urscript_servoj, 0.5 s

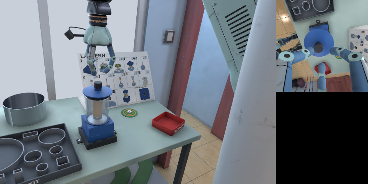R joints -19 24 80 -2 72 59, 513 172 289, -1 0 -100, 77 -64 0, 42, tips 0 -29 146, 25 14 147, -25 14 147. Torso joints 309. Camera -107 358 503, 79 -46 -41, -46 -88 10
servoj([-0.3299, 0.4204, 1.3905, -0.0310, 1.2497, 1.0288])
rq_move(180)
set_thumb([0.000, -0.029, 0.146])
set_index([0.025, 0.014, 0.147])
set_middle([-0.025, 0.014, 0.147])
set_torso([0.309])

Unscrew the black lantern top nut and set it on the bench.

servoj([-0.3359, 0.4117, 1.4861, -0.0323, 1.1618, 1.9714])
set_thumb([0.000, -0.030, 0.147])
